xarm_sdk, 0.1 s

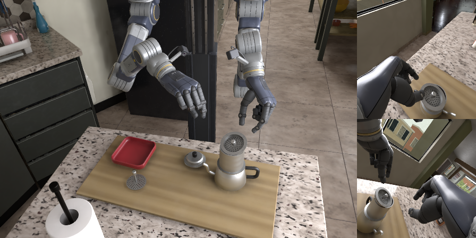R 620 47 270, 31 36 -88, 61 64 48, 11, tips 15 28 125, 15 64 126, 6 44 74, -10 40 66, -21 39 60. L 614 190 228, 37 -34 -86, -65 -76 2, 16, tips 15 -25 124, 15 -69 125, 6 -44 74, -10 -40 66, -22 -39 59. Base. Camera 1300 111 795, -77 -14 -62, -13 99 -6
right.set_servo_cartesian([620.0, 47.5, 269.7, 151.5, -1.3, 137.0])
right.set_gripper_position(98)
right.move_thumb(14.7, 28.0, 124.8)
right.move_index(15.4, 64.4, 125.6)
right.move_middle(6.4, 43.7, 74.4)
right.move_ring(-9.9, 39.8, 66.0)
right.move_little(-21.5, 39.0, 59.7)
left.set_servo_cartesian([614.0, 190.1, 228.2, 178.7, -30.3, -39.8])
left.set_gripper_position(142)
left.move_thumb(14.6, -25.1, 124.0)
left.move_index(15.0, -68.6, 125.2)
left.move_middle(6.3, -43.6, 74.3)
left.move_ring(-9.7, -40.1, 66.1)
left.move_little(-21.7, -39.4, 59.3)
base.move(0.0, 0.0, 0.0)

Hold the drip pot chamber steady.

right.set_servo_cartesian([618.3, 22.4, 279.0, 144.7, -0.6, 140.6])
right.move_index(15.2, 64.8, 125.7)
right.move_middle(6.6, 43.7, 74.8)
right.move_ring(-9.9, 39.9, 66.3)
right.move_little(-21.3, 39.0, 59.9)
left.set_servo_cartesian([610.0, 168.9, 231.0, 178.6, -26.0, -36.8])
left.move_thumb(14.6, -25.4, 124.2)
left.move_index(14.6, -69.4, 124.9)
left.move_middle(5.9, -43.6, 74.6)
left.move_ring(-9.8, -39.9, 65.4)
left.move_little(-21.3, -39.4, 58.4)
